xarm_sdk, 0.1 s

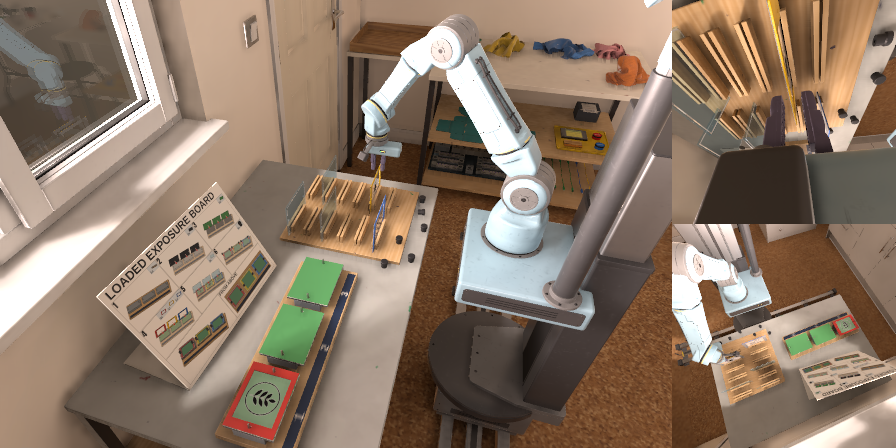R 495 -162 884, 0 0 -100, -100 -1 0, 18. Base. Camera 238 1016 1665, 24 -72 -65, -95 -31 -1
arm.set_servo_cartesian([495.2, -162.2, 883.5, -179.9, 0.0, -89.2])
arm.set_gripper_position(213)
base.move(0.0, 0.0, 0.0)

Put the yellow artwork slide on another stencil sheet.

arm.set_servo_cartesian([495.2, -162.2, 882.5, -179.9, -0.1, -89.1])
base.move(0.0, 0.2, 0.0)
